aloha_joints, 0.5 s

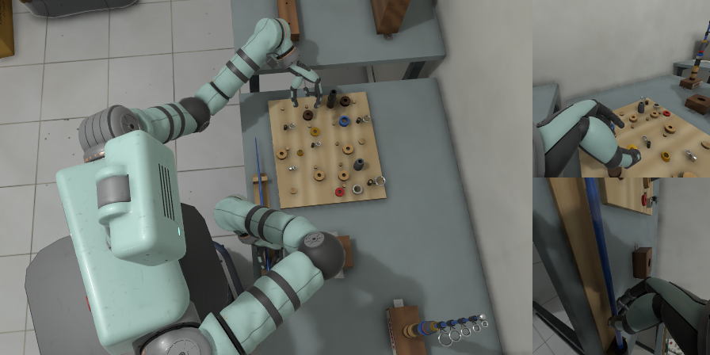R joints 103 7 -113 107 122 -122 169, 310 -64 34, -30 -57 -76, 95 -28 -15, 6, tips 12 29 105, 18 48 106, 3 48 105. L joints 42 23 27 77 106 -125 32, 556 283 124, -28 -61 -74, -91 41 1, 26, tips 13 -13 104, 13 -66 106, 5 -37 62. Torso joints 178. Base. Camera 225 -274 1305, 12 32 -94, 93 -37 0
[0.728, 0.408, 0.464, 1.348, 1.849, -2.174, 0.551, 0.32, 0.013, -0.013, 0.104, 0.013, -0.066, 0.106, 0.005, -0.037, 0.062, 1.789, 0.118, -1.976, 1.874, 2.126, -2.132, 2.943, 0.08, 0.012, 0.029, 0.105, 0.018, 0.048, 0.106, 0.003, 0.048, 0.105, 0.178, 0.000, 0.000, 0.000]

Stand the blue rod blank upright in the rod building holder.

[0.727, 0.408, 0.463, 1.349, 1.849, -2.174, 0.552, 0.32, 0.013, -0.013, 0.104, 0.013, -0.066, 0.105, 0.005, -0.037, 0.062, 1.856, 0.165, -1.941, 1.945, 2.158, -2.132, 2.945, 0.00, 0.013, 0.036, 0.103, 0.017, 0.043, 0.104, 0.003, 0.045, 0.104, 0.178, 0.000, 0.000, 0.000]
